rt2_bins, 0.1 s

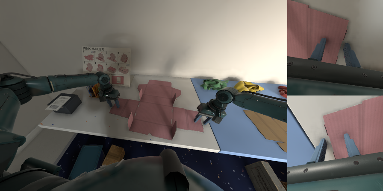R 484 -229 17, 0 13 -99, 0 99 13, 44. L 487 306 16, 0 -12 -99, 1 99 -12, 44. Base. Head 13 42. Camera 111 19 493, 72 17 -67, 23 -97 0

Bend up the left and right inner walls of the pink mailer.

0 128 129 127 128 128 128 154 128 127 127 128 128 128 153 128 128 128 128 128
